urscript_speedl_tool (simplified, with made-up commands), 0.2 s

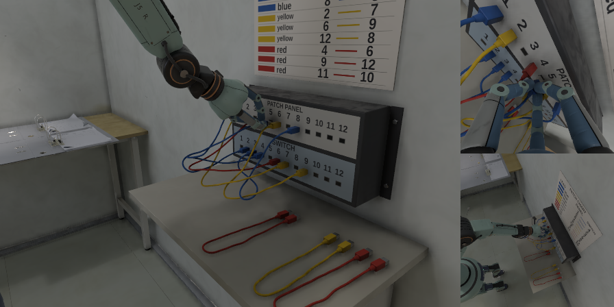R 66 196 795, 68 57 46, 72 -41 -55, 6, tips 0 -14 146, 3 1 144, -14 8 146. Base. Camera 414, -1 34 94, 100 3 0

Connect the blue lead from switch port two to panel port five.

speedl(in_tool([0.009, 0.006, 0.015, 0.00, 0.00, 0.00]), a=5)
rq_move(255)
set_thumb([0.000, 0.000, 0.000])
set_index([0.000, 0.000, 0.000])
set_middle([0.000, 0.000, 0.000])
set_base([0.000, 0.000, 0.00])
